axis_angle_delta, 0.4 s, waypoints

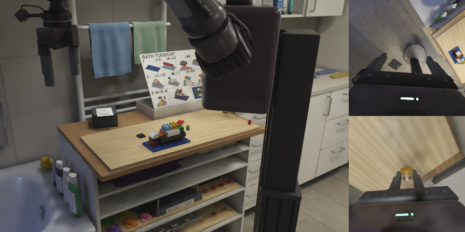R 102 -724 53, -1 0 -100, 17 -99 0, 30. L 471 207 424, 0 0 -100, 0 -100 0, 110. Base. Camera 29 937 618, 19 -92 -35, -98 -21 1

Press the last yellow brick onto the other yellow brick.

right position: 6.5 12.3 7.3; rotation: 0.02 -0.03 1.00 12.5; gripper: 0.0
left position: 0.0 0.1 0.0; rotation: -0.79 -0.60 -0.08 0.1
base: 0.0 0.0 0.0
